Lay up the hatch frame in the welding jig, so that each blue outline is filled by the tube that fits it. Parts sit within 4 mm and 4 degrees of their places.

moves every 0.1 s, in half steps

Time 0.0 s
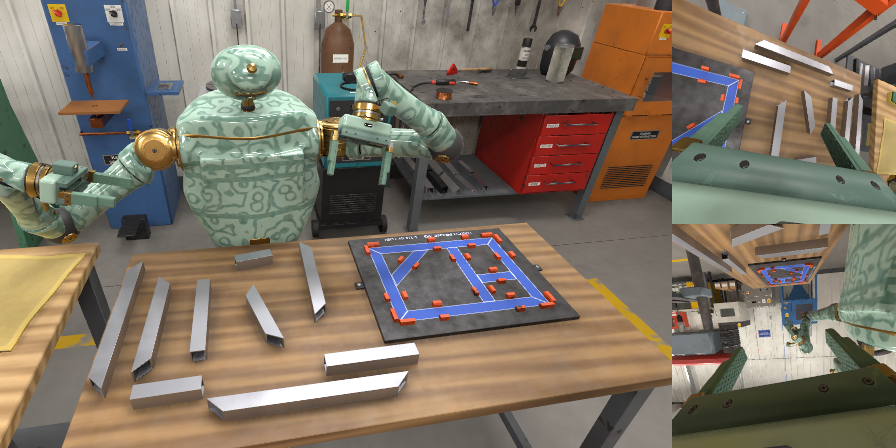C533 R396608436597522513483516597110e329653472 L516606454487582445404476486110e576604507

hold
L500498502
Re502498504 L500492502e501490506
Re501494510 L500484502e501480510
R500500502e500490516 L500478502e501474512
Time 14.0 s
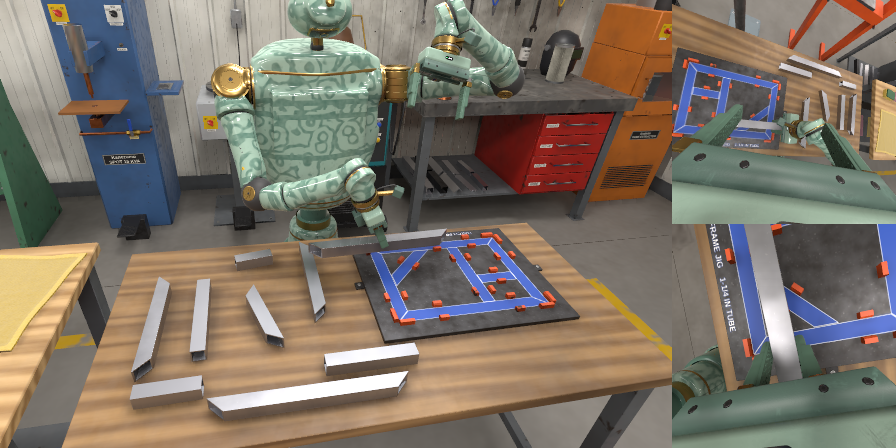C533 R540665482537592508522499402032e455640499 L562576481486583445404476489110e621569542

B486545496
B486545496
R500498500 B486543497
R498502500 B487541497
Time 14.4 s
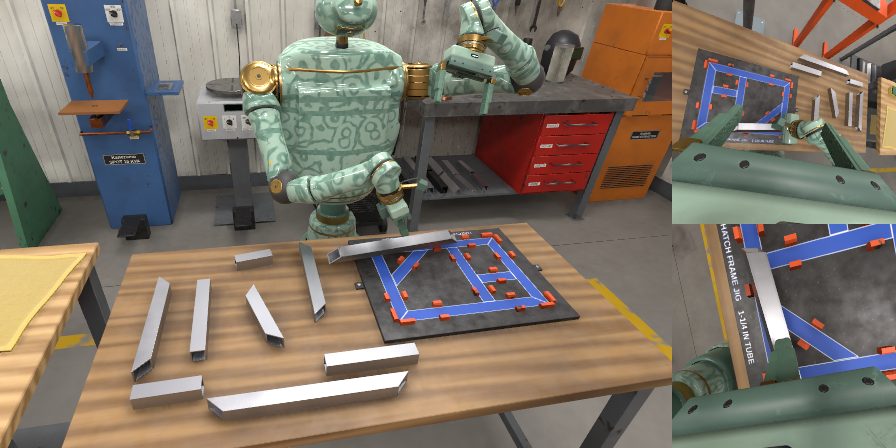C533 R557665492537592507521499402000e471640509 L578576490485583446404476490110e638569551

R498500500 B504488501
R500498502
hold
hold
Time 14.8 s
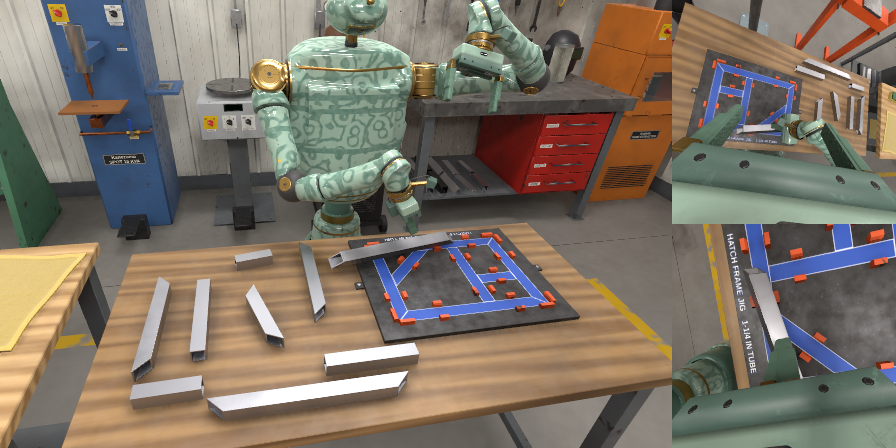C533 R558664489538592509525499403000e472640503 L579575489488583445404477486110e638568548

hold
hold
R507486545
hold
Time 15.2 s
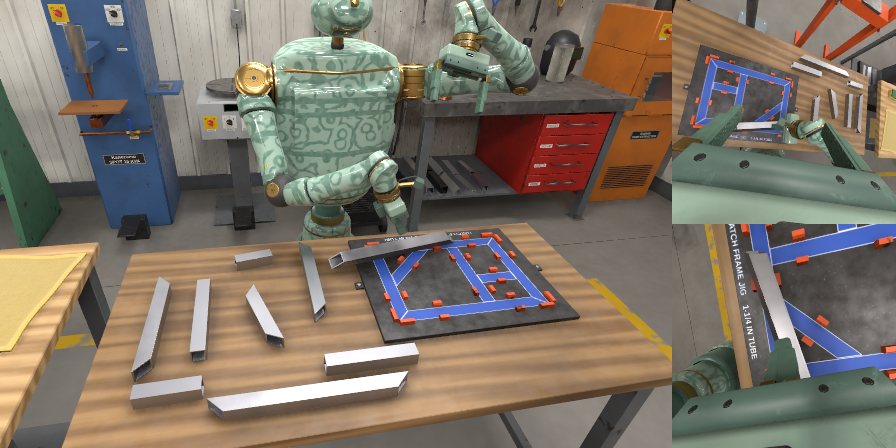C533 R551664495537592508524498403000e465640507 L573574495487582444404476487110e632569555

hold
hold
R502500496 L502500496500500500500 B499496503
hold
